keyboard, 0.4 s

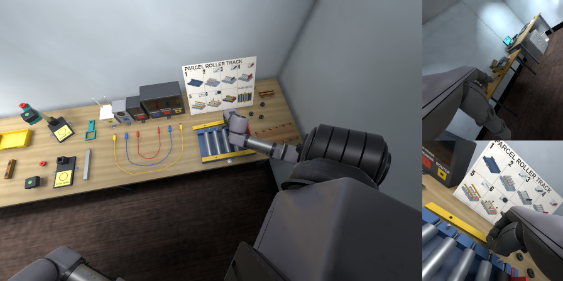R 88 819 445, 0 100 6, -19 -6 98, 0, tips 15 40 124, 21 51 125, 5 49 125, -12 41 61, -27 39 55. L -486 627 -348, 4 89 -45, 36 41 84, 96, tips 15 12 123, 26 -105 124, 5 -106 125, -16 -106 122, -40 -102 103. Base. Head -60 68. Camera 924, 0 93 37, 100 0 0

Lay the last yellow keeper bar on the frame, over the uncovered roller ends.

R> a27 f28 w40 k6 q3 l1 z30 thumb 0 -17 0 index 2 20 0 middle 0 20 0 ring 0 -1 4 little 0 -1 4
